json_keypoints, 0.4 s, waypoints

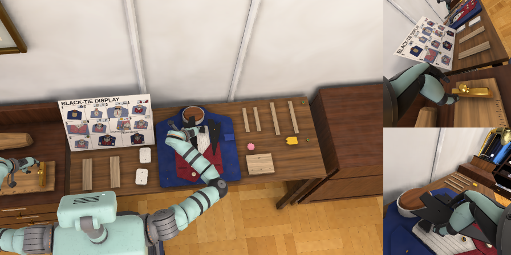R 538 -395 963, 42 4 -90, 14 -99 3, 33, tips 13 8 104, 12 69 105, 6 38 53. L 398 343 1001, 0 0 -100, -61 79 0, 21, tips 13 -16 105, 13 -62 106, 6 -36 62. Base. Camera -231 -259 2761, 40 -7 -91, -10 -99 3
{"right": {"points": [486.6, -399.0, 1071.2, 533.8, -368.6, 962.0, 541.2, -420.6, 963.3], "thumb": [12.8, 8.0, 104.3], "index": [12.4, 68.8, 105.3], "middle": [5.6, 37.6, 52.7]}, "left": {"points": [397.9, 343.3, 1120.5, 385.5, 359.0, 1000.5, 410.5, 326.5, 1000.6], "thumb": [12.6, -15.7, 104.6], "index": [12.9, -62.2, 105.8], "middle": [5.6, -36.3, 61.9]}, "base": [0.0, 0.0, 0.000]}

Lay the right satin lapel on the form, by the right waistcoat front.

{"right": {"points": [486.5, -401.2, 1070.4, 534.8, -378.1, 961.4, 540.1, -414.8, 962.3], "thumb": [13.1, 16.6, 104.4], "index": [13.1, 60.5, 105.4], "middle": [5.6, 37.6, 52.6]}, "left": {"points": [397.9, 341.0, 1121.2, 385.4, 357.1, 1001.2, 410.5, 324.6, 1001.3], "thumb": [12.4, -15.8, 104.7], "middle": [5.6, -36.4, 62.0]}, "base": [0.0, 16.6, 0.000]}
